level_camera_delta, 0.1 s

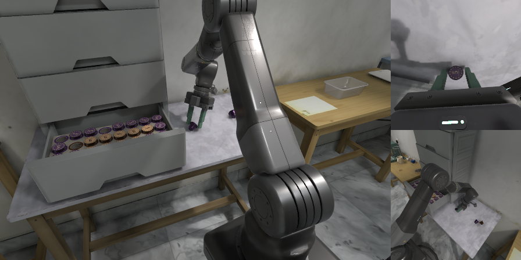R -10 512 790, -23 91 -34, 82 0 -57, 45. Base. Camera 536, 0 57 82, 100 1 0

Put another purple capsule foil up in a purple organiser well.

R500501500500500500490 B500500500
